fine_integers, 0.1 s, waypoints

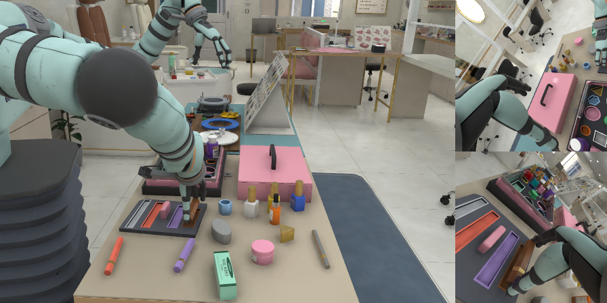R 427 -91 34, 1 3 -100, 41 91 3, 80, tips 12 -4 105, 18 86 105, 3 90 104. L 516 204 309, 0 0 -100, -71 70 0, 81, tips 13 10 103, 18 -89 104, 3 -90 105. Base. Camera 331 -881 466, 20 91 -35, 98 -21 2
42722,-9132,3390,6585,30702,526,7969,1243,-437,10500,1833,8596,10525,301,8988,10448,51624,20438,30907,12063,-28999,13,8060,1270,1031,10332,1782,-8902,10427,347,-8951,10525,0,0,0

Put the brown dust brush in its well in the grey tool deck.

42754,-9233,2782,6605,30690,508,6438,1265,550,10609,1721,7575,10708,303,9019,10457,51573,20449,30927,12082,-29012,27,8060,1271,1030,10332,1783,-8902,10427,347,-8951,10525,-30,-97,-1
